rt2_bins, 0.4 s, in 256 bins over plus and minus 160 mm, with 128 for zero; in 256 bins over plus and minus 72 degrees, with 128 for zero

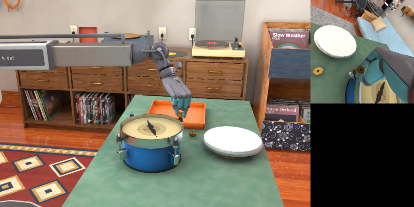R 818 -298 142, -2 1 -100, 41 -91 -2, 5, tips 15 29 122, 15 64 122, 7 33 79, -8 30 72, -16 30 62. Base. Camera 444 -1351 592, 24 91 -35, 97 -25 0

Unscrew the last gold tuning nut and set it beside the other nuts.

0 128 129 128 128 128 210 255 129 127 128 128 128 128 128 127 124 128 127 125 127 129 126 128 128 128
